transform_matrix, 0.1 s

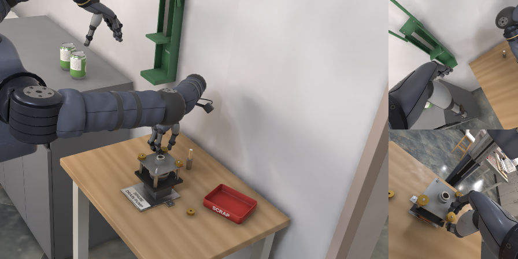R 541 -96 131, 0 0 -100, -100 6 0, 25, tips 14 27 124, 24 66 125, 7 68 124, -10 43 56, -22 42 51. L 479 182 403, 0 0 -100, -100 0 0, 96, tips 15 12 123, 21 -106 124, 4 -106 125, -13 -107 122, -28 -104 102. Camera -303 -1082 958, 61 62 -50, 76 -64 12
right matrix: -0.058 -0.998 0.004 0.541 -0.998 0.058 -0.003 -0.096 0.003 -0.004 -1.000 0.131; gripper: 0.025; thumb: 0.014 0.027 0.124; index: 0.024 0.066 0.125; middle: 0.007 0.068 0.124; ring: -0.010 0.043 0.056; little: -0.022 0.042 0.051
left matrix: 0.001 -1.000 -0.001 0.479 -1.000 -0.001 -0.001 0.182 0.001 0.001 -1.000 0.403; gripper: 0.096; thumb: 0.015 0.012 0.123; index: 0.021 -0.106 0.124; middle: 0.004 -0.106 0.125; ring: -0.013 -0.107 0.122; little: -0.028 -0.104 0.102

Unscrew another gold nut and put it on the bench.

right matrix: -0.490 -0.872 0.005 0.541 -0.872 0.490 0.004 -0.097 -0.006 -0.002 -1.000 0.130; gripper: 0.024; middle: 0.007 0.066 0.124; little: -0.021 0.042 0.051
left matrix: 0.000 -1.000 -0.001 0.478 -1.000 0.000 0.000 0.181 0.000 0.001 -1.000 0.403
